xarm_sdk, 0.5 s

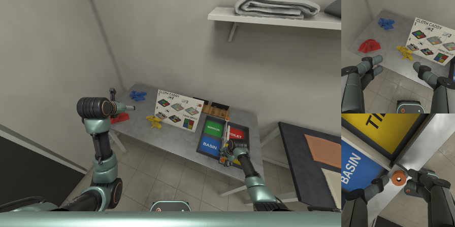R 417 -371 878, 0 0 -100, -96 -29 0, 34, tips 0 -26 146, 12 26 147, -12 24 147. L 545 238 1271, 69 0 -72, 0 -100 0, 59, tips 0 39 146, 12 -38 147, -12 -38 147. Base. Head 0 49. Camera 132 -1 1700, 66 0 -75, 0 -100 0
right.set_servo_cartesian([417.2, -370.8, 877.6, 179.8, -0.1, -72.9])
right.set_gripper_position(232)
right.move_thumb(0.0, -26.3, 145.5)
right.move_index(11.5, 26.0, 146.8)
right.move_middle(-11.5, 24.4, 146.7)
left.set_servo_cartesian([544.9, 237.9, 1271.4, -179.9, -43.8, -0.1])
left.set_gripper_position(401)
left.move_thumb(0.0, 38.7, 145.8)
left.move_index(11.5, -37.9, 146.7)
left.move_middle(-11.5, -37.9, 146.7)
base.move(0.0, 0.0, 0.0)
head.move(0.0, 48.6)

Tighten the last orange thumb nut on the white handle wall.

right.set_servo_cartesian([417.4, -370.2, 877.6, 179.8, -0.1, -57.1])
right.set_gripper_position(236)
right.move_thumb(0.0, -26.4, 145.5)
right.move_index(11.5, 25.8, 146.8)
right.move_middle(-11.5, 26.1, 146.7)
left.set_servo_cartesian([545.0, 237.8, 1271.4, -179.9, -43.7, -0.1])
left.set_gripper_position(405)
left.move_thumb(0.0, 38.2, 145.8)
left.move_index(11.5, -38.2, 146.7)
left.move_middle(-11.5, -38.2, 146.7)
base.move(0.1, 0.0, 0.0)
